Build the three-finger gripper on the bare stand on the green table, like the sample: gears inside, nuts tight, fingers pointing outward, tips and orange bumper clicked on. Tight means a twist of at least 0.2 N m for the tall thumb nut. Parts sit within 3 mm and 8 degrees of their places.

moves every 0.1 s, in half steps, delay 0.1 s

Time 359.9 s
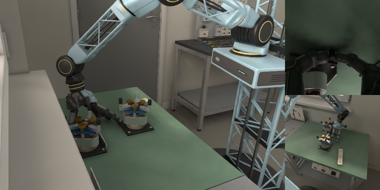C524 R451640475522596483573495568012t500480658i530624657m500516660r470624657e524500480

Rt500504498i500493506m500492496r500493506
Ri500492506r500492506
Rt500505498i500492506m500493497r500492506
Ri500492506m500493497r500492506
Ri500492505r500492505
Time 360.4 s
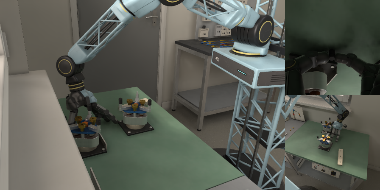C524 R451640475522596483573495568009t500481657i530615664m500514659r470614665e524500480

Rt500505498i500492505m500492497r500492505
R500494500i500492505r500492505
R500484500i500492505r500492505
R497482501i500492505m500492496r500492504
R494488506i500492505r500493503
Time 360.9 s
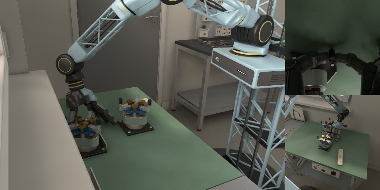C524 R451638475522596483573495568009t500481657i530607670m500514660r470602673e525499480

R488498511i500492504r500495502
R479500517i500491504r500496502
R474500521
R473500523
R478506519
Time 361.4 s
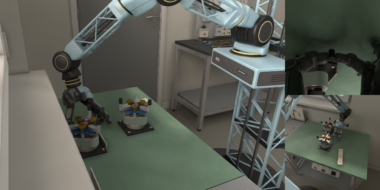C524 R446637479523596483573495568009t500481657i530596675m500514660r470595676e523500482

R483516515
R492522509
R497518505
hold
hold
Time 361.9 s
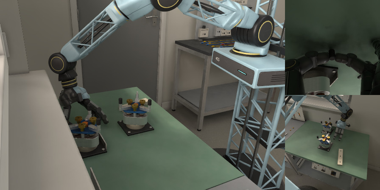C524 R443639481524596485573492568009t500481657i530599674m500514660r470594677e520504484

hold
R500500500500500500500
hold
hold
R501500503
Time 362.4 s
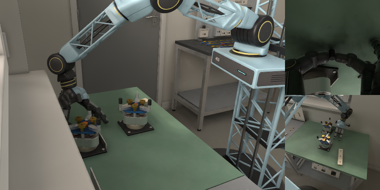C524 R443639481525596487574490567009t500481657i530597675m500514660r470594677e520506483

R500502500
hold
R500500500500500500500
hold
hold
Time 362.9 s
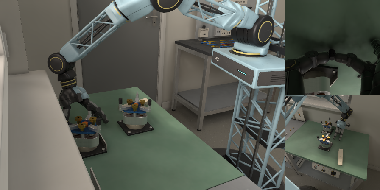C524 R443638481525596487574490567009t500481657i530596675m500514660r470594677e520505483

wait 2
Rt500503499m500494497
Rt500501499i500499500m500498499
Rt500499500i500499500m500501500
Ri500500501
Rt500499500i500500501m500501500
Rt500499500
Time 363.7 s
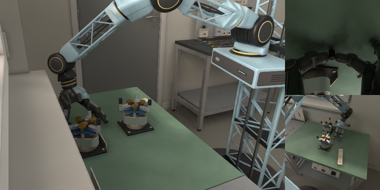C524 R443638481525596487574490567012t500480658i530597675m500515660r470594677e520505483

Rt500496500i500501499m500503500r500502499
Rt500492500i500507496m500508499r500513494
Rt500493500i500521487r500517491
Rt500497500i500522486m500505500r500520487
Rt500501500r500517487
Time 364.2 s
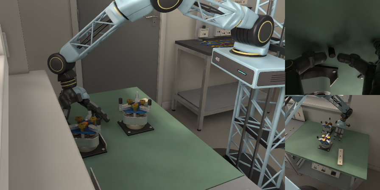C524 R443639481525596487573490567024t500474658i530604671m500522660r470605672e520505483

Ri500509493r500513490
Ri500506496r500508493
Ri500505497r500504497
Rr500502498
Rr500502499
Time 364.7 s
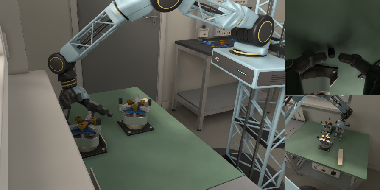C524 R443639481525596486574491567025t500475657i530624657m500523660r470623658e520505483

hold
R500500500498498503500i500501499
R501504503497486512500
R499506504502478518500i500502498
R500504500507476519500
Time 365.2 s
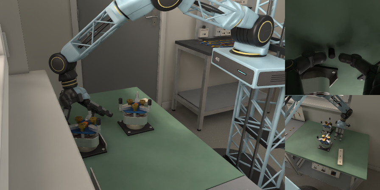C524 R443639481522597486571494570025t500475657i530623659m500523660r470625657e521503483

R501500496510476518500
R499498497511476517500
R501498498512478518500
R499500497512478518500
R501498498511480517500
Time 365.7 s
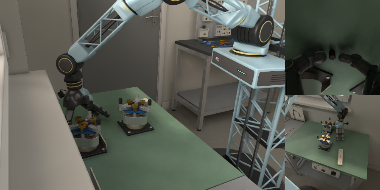C524 R443639481508600497555498584025t500475657i530623659m500523660r470625657e527498477

R500498500506488509500
R500498500502496504500
hold
hold
Rt500502500i500502498m500498500
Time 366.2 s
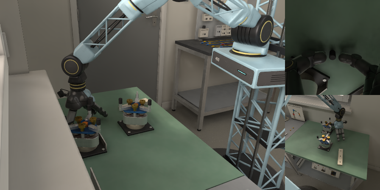C524 R442639481501600502547498588025t500475657i530623659m500523660r470625657e531496473

Rt500505500m500495500
Rm500495500
R500500500m500495500
Rt500503500m500495500
Rt500503500m500495500
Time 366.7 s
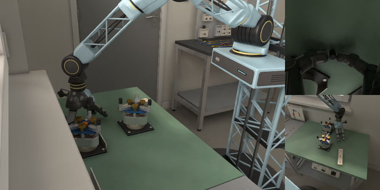C524 R442639481501600502547498588015t500479658i530622659m500518660r470625657e531496473

Rt500503500m500495500
Rt500502498i500502498m500494497r500499501
Rt500508495i500499501m500485491r500496503
Rt500514491i500495504m500476483r500492506
Rt500515491i500492506m500476483r500492506
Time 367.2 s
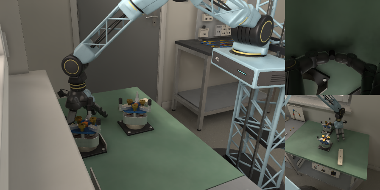C524 R442639481501600502547498588009t500482657i530621661m500514659r470622659e531496473

Rt500516492i500491507m500475484r500492506
Ri500492506r500492506
Ri500492505r500492505
Ri500496503r500492505
R500496500i500497502m500474483r500492505
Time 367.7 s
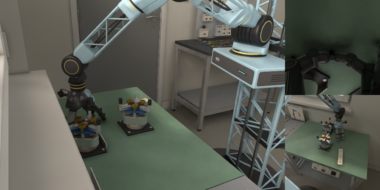C524 R442639481501600502547498588007t500483657i530608670m500513659r470609668e531496473

R502484501i500496502r500492505
R508466503i500499501r500492505
R522448510i500499501r500492504
R540438519500502500500i500498501
R559436531501504498500i500500499
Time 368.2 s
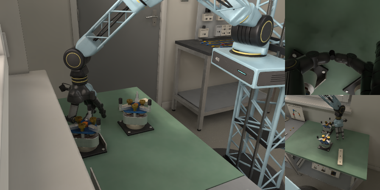C524 R445632482500600501547499588007t500483657i530606671m500513659r470598675e533490474

R574440536501504498500
R580442538501504498500
R584442540501504498500
R581442541503506499500
R581444541
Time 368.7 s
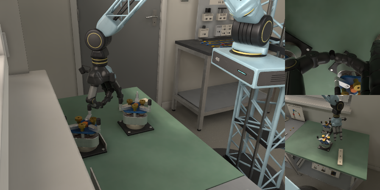C524 R465616492500600501550499586007t500483657i530601675m500513659r470596676e547470477

R584446540502504497500
R587452542502506497500e561440516
R589458543502506497500e563444517
R587466542502504497500
R576474537502504497500
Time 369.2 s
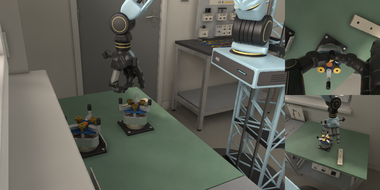C524 R487604502500600502554498584007t500483657i530601675m500513659r470596676e563452483

R561486530
R543502518501502498500
R525510514501502498500
R510510507
hold
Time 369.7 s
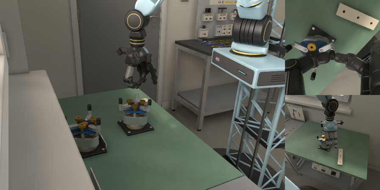C524 R499602509501600503556497583007t500483657i530601675m500513660r470596676e571445488

hold
hold
hold
R502504501
R503510499503500499500
R501512498
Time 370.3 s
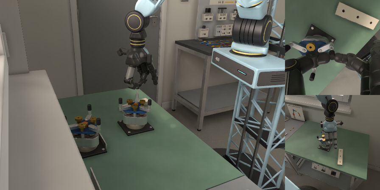C524 R500603509502600503556496583007t500483657i530601675m500513660r470596676e570445487

R499512497
R499512502
R501512503
R500512500
R501512498499500502500
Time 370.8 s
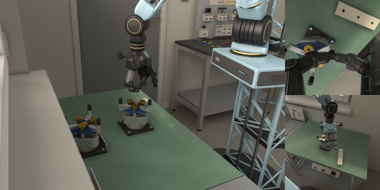C524 R500606509502600504556495582007t500483657i530601675m500514660r470596676e568447486

R500512500
R502510501
R500510500
R500512500
R500514500
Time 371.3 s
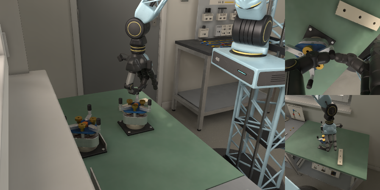C524 R500609509501600504556496583008t500483657i530601675m500514660r470596676e567448486

R501516498
R501516498
R500500500
hold
hold
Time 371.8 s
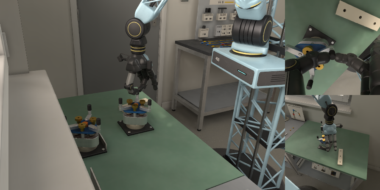C524 R500609509501600504556496583008t500483657i530601675m500514660r470596676e566448486

hold
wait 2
R499502497
R501500496
hold
hold
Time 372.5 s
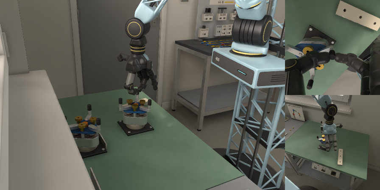C524 R500609508501600504556496583008t500483657i530601675m500514660r470596676e566448486

hold
Rt500508495i500504498m500485492r500499500
Rt500500499i500501500m500499500r500499500
Rt500499500m500500501r500501500
Rm500501500r500501500
Rt500499500
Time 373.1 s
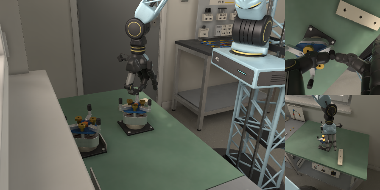C524 R500609508501600504556496583011t500482657i530601675m500515660r470595676e567448485

Rt500499500i500503498m500501499r500501499
Rt500495500i500508495m500505499r500508496
Rt500494501i500517489m500506500r500517490
Ri500514491r500517490
R500500500t500499501i500516488m500502501r500516489
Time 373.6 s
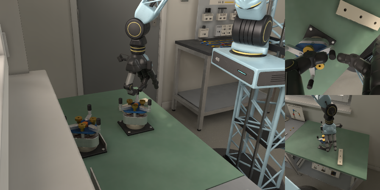C524 R500609508501600504556496583021t500477657i530608671m500521660r470607670e567448485

Ri500509493r500513490
Rm500499500r500510492
Ri500505496
Ri500505496
Ri500505496
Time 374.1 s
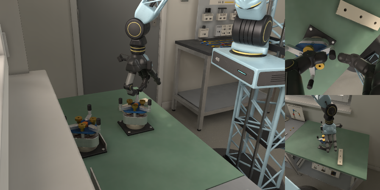C524 R500609508501600504556496583021t500477658i530617664m500521660r470624658e566448485

R500492500t500496500i500505496m500503500r500501499
R500480500t500493500i500505495m500507500
R502460501t500490500m500510500
R503440502t500489501i500504496m500511501
R508422505t500488506i500503497m500512506
